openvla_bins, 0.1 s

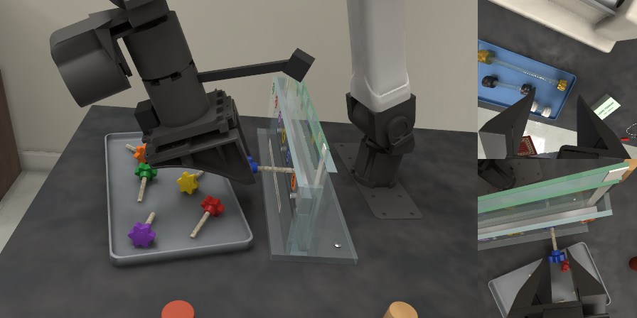R 10 11 516, 29 80 53, 4 54 -84, 31. L -51 252 60, -3 85 53, 18 53 -83, 75. Camera 357, 9 -84 -53

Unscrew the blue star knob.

128 128 128 114 129 125 56 128 128 128 128 128 128 255
